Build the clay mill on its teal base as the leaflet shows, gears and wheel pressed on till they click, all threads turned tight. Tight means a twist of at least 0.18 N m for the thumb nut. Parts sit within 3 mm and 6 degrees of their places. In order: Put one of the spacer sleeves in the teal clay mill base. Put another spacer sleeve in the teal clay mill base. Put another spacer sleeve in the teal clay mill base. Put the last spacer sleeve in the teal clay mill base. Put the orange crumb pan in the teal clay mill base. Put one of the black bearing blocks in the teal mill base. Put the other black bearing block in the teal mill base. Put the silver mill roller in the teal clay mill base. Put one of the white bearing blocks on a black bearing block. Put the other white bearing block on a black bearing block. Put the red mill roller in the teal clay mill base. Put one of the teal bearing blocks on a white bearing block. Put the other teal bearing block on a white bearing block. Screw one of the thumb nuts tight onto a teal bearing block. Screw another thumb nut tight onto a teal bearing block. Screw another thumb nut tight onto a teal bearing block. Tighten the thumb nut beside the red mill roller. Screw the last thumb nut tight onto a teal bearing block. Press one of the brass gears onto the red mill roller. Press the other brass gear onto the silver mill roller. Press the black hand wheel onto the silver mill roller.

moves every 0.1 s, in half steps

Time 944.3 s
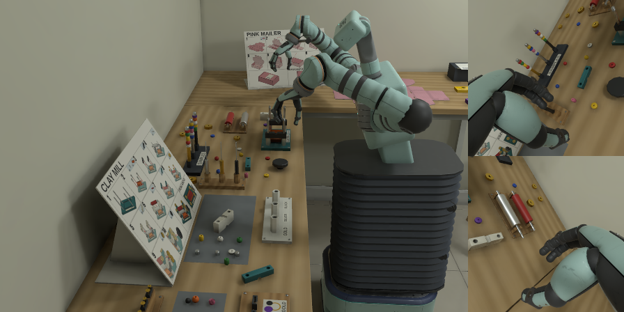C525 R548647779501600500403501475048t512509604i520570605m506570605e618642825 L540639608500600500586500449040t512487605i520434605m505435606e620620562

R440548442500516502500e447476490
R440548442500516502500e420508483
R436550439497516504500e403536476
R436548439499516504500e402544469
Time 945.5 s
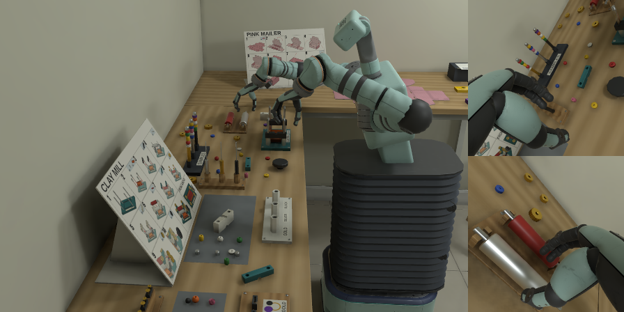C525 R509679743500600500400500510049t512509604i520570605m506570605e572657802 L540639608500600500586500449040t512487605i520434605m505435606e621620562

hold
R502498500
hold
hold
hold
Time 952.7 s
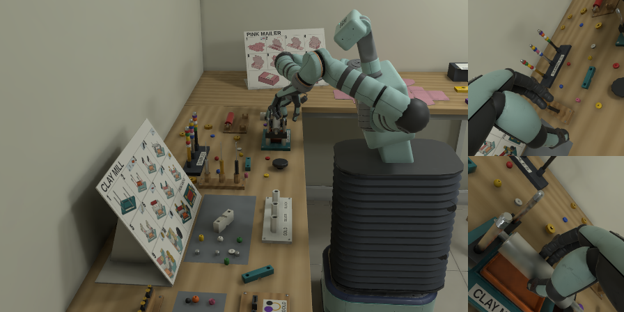C525 R539679699500600500400500508024t512522604i520558605m505558605e554637771 L538634605500600500586500449039t512487605i520435605m505435606e617619562

R502494500m500501500 L452444442
Rt500499500i500502500m500502500 L442458430
R504492501t500499500i500502500m500502500 L437472425
R504482503t500497500i500504500m500504500 L435488423498500502500
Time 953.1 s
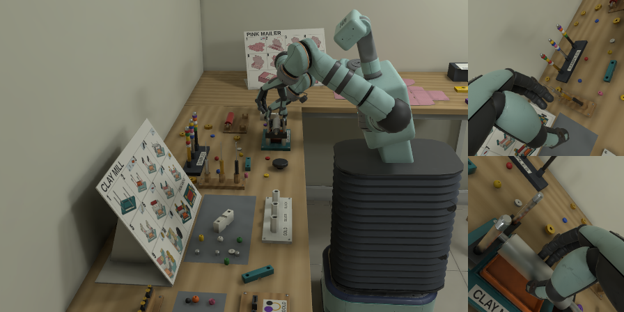C525 R539678699500600500400500508029t512519605i520561605m504561605e554637771 L526625591501600501586500449038t512486605i520435605m505435606e605619563

R503468505t500492500i500507500m500507500 L435502423
R502444513i500505500m501505500e508470510 L435514423
R503424525t501495500i500502500e514462521 L437526425
R506420546 L440538428
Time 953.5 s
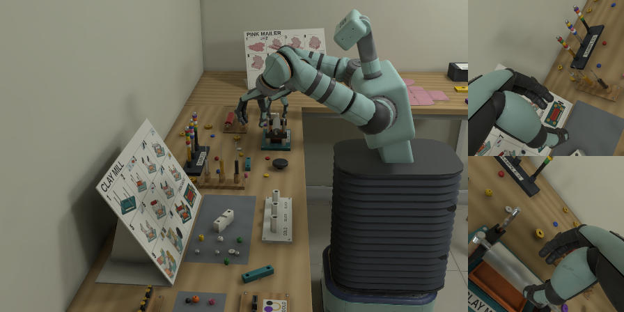C525 R539667701500600500400500508042t512512605i520567605m505567605e556629774 L511628574501600501586500449038t512486605i520435605m505435606e592621565

R506426564 L443550432
R508434577500496500500 L448560439
R508444585502492500500 L453570444
R507454591502488498500e550516581 L459576449
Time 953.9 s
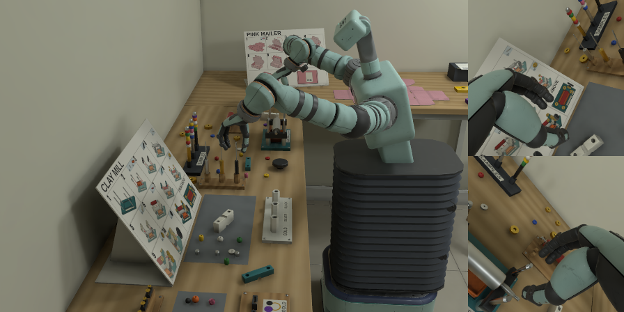C525 R540653717500600500400500505042t513512605i520566605m505567605e566623790 L499642560501600501586500449038t512486605i520435605m505435606e580626568

R509460593500486498500e556532584 L464584455
R508466597500486500500e563534577 L469590462
R508468599502486500500e569536576 L476592467
R510474600502484498500 L482598476
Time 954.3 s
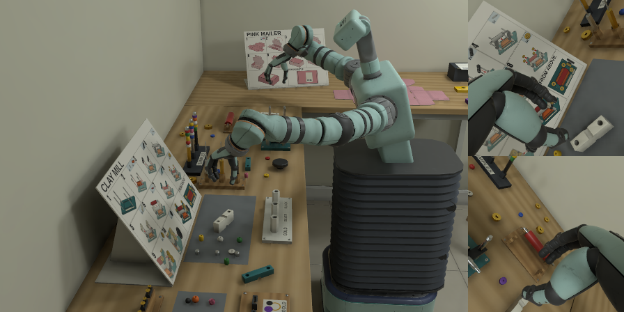C525 R542646738500600500400500494042t513512605i520566605m505567605e580630807 L492661551500600501586500449038t512486605i520435605m505435606e571633572

R508476599502484498500 L489598484
R507478601502486500500e578534551 L494580491
R509482601500486500500 L499558496
R509484603500486500500 L502530500
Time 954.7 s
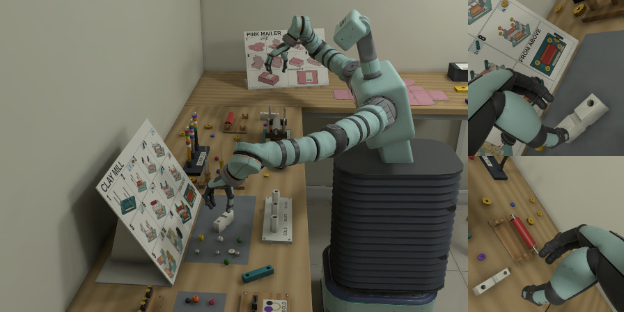C525 R543641759500600500402500482042t513512605i520566605m505567605e598636819 L489680548500600500586500449038t512486605i520435605m505435606e569642573

R507486603502484500500e561530524
R507488601502484498500e542536516
R508492599500486498500e528540511 Le500508502
R507496585500490498500e517538507
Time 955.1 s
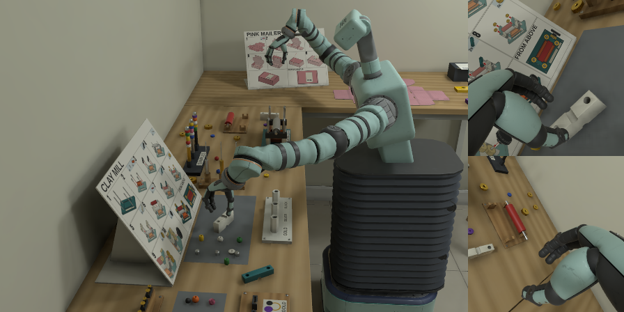C525 R545638780500600499405500470042t513512605i520566605m505567605e609643823 L489681548500600500586500449038t512486605i520435605m505435606e569643572

R507500562502492498500
R506498534
hold
R502498502
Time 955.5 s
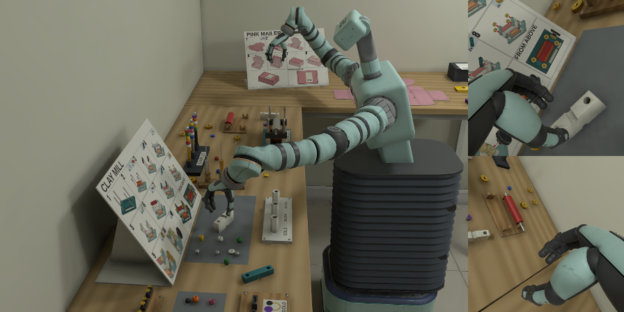C525 R546639789500600500406500467042t513512605i520566605m505567605e611647824 L489681548500600500586500449038t512486605i520435605m505435606e569643573

R502498500500500500500
hold
hold
hold
hold
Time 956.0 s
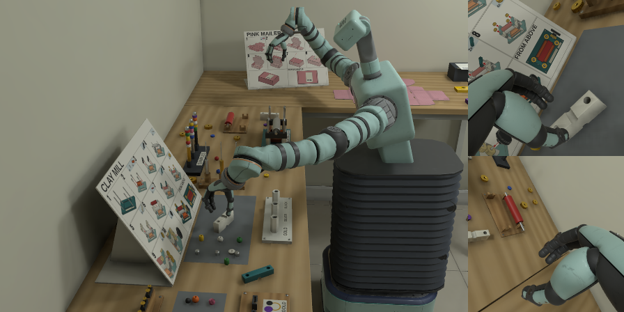C525 R546639789500600500406500467042t513512605i520566605m505567605e611647824 L489681548500600500586500449038t512486605i520435605m505435606e569643573

L506496503
R502498502 L505496505
hold
hold
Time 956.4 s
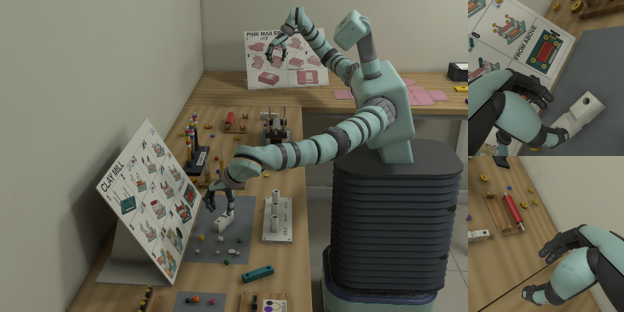C525 R545639789500600500406500467042t513512605i520566605m505567605e611647824 L489681548500600500586500449038t512486605i520435605m505435606e570643572

L504498503
hold
L507508505t500495500i500505500m500505500
L514528515500498502500
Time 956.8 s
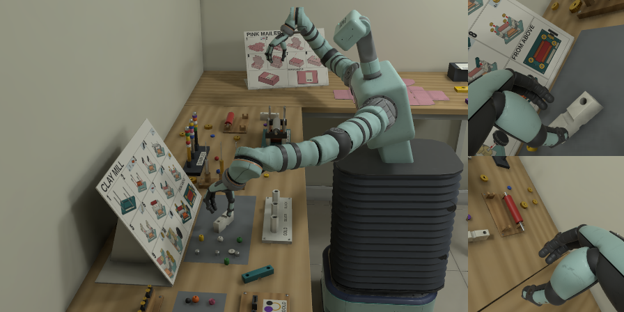C525 R545639789500600500406500467042t513512605i520566605m505567605e611647824 L490683549500600500586500449034t512484605i520438605m505438606e571643571

L515538515t500498500i500502500m500502500
L511532508t501492498i500503499m500504498
L504518503t500498500i500501500m500501500
Lt501491498i500505499m500505498
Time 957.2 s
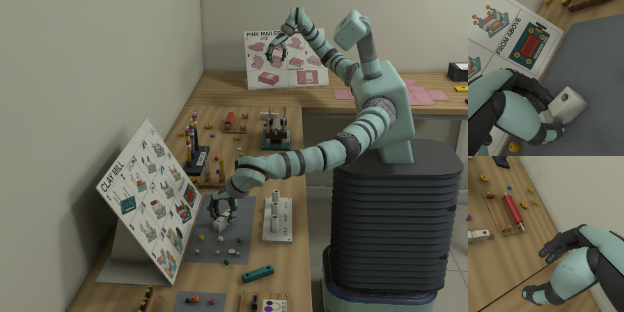C525 R545639789500600500406500467042t513512605i520566605m505567605e611647824 L491689550499600500587500450025t513479604i520441605m505441605e576645567

Lt501483495i499509498m500509497
Lt500502500i500499500m500499500
L504496501t499508502i501496501
Lt499510502m500495502
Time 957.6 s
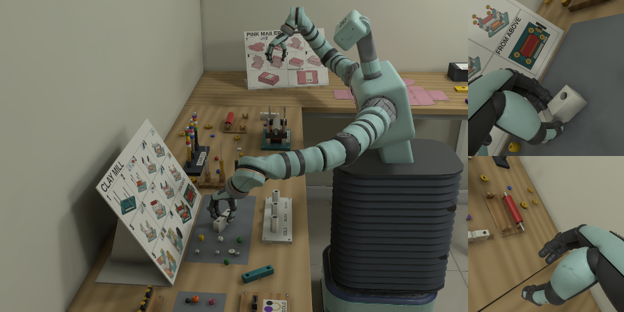C525 R545639789500600500406500467042t513512605i520566605m505567605e611647824 L491689550499600500587500450024t513478604i520441605m505442605e576645567

Lt500503501i501503501m500503501
Li500504500
Li500505500m500505500
Lt500499500i500506500m500506500
